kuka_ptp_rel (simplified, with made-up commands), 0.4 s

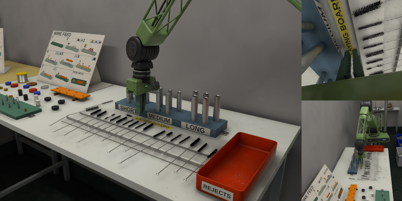R joints 16 48 93 6 39 168, 899 -228 806, 2 7 -100, 16 98 7, 8. Torso joints 562. Base. Camera 401 610 1206, 45 -83 -33, -88 -47 -1

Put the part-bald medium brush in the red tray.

PTP_REL {A1 0.06, A2 0.68, A3 0.31, A4 0.15, A5 -0.97, A6 -0.46}
GRIP(9.2)
